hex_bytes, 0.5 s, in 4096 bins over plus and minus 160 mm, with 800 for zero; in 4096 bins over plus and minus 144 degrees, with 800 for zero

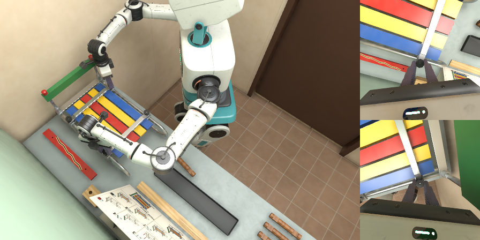R -346 1109 808, 0 100 0, -41 0 91, 27. L -320 1108 434, 0 100 0, 97 0 -24, 27. Base. Camera 1255, 1 88 47, 100 -2 0

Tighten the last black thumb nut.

7FF7FC80180380484FAC180080080080080084CAC1800800800
